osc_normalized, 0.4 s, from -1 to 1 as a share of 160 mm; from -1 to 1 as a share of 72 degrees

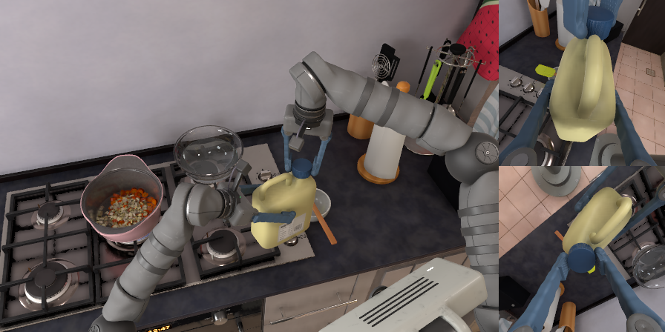R 538 6 344, 0 0 -100, 36 93 0, 43. L 509 69 253, 30 -79 -54, -93 -36 0, 86. Camera -152 257 1122, 67 -12 -73, -18 -98 0

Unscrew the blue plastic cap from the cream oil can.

[0.002, -0.001, 0.067, 0.000, 0.000, 0.000, 0.40, 0.000, 0.000, 0.000, 0.000, 0.000, 0.000, -0.31]
